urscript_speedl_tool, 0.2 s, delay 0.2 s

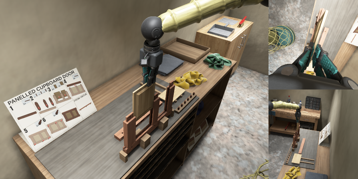R 69 514 732, 0 100 2, -75 -1 66, 7. Base. Camera 918, 0 61 79, 100 0 0

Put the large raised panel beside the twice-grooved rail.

speedl(in_tool([0.002, -0.001, 0.153, 0.00, 0.00, 0.00]), a=5)
rq_move(255)
set_base([0.000, 0.000, 0.00])
